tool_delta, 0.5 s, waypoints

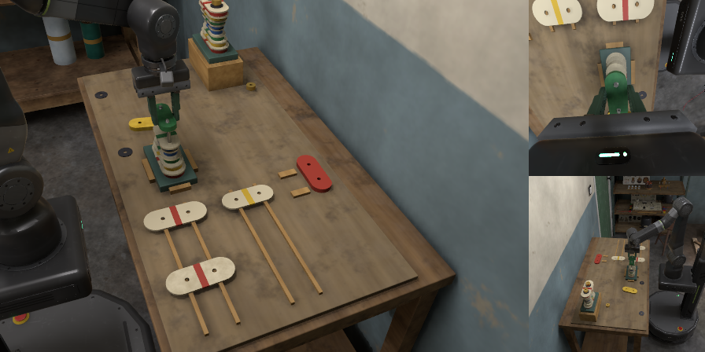R -193 652 916, 0 100 0, -92 0 -40, 37. Camera 823, 3 67 74, 100 -4 0

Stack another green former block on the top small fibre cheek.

R501500539500500501487
